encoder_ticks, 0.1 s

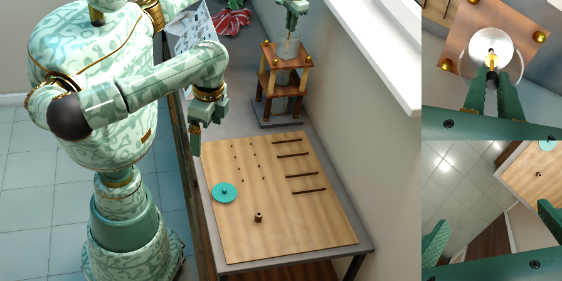R joints 132 35 -106 93 -99 119 -165, 430 -180 577, 1 0 -100, 0 100 0, 110. L joints 108 73 -99 59 132 -121 76, 415 632 428, 0 0 -100, -75 66 0, 15. Torso joints 489. Base. Camera 726 -887 1314, -27 66 -70, 92 40 3
3548,2450,842,3111,927,3400,170,110,3273,2883,925,2723,3549,672,2910,15,489,0,0,2048

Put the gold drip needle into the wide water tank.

3548,2450,842,3111,927,3400,170,110,3267,2884,924,2724,3547,679,2912,7,489,0,0,2048
